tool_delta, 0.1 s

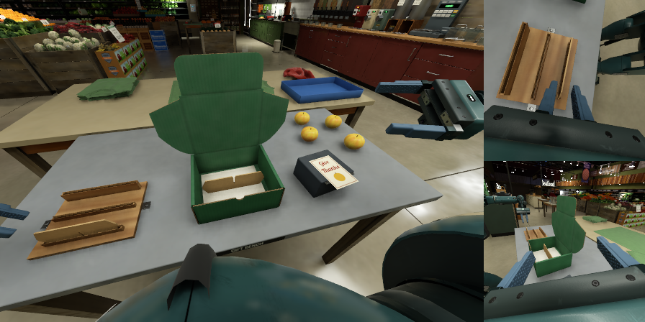R 296 142 311, -96 7 26, 23 -29 93, 110. L -447 302 145, 56 82 13, 23 0 -97, 26. Base. Head -13 43. Camera 416, 0 69 73, 100 0 0

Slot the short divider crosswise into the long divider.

L500500506 B500500500
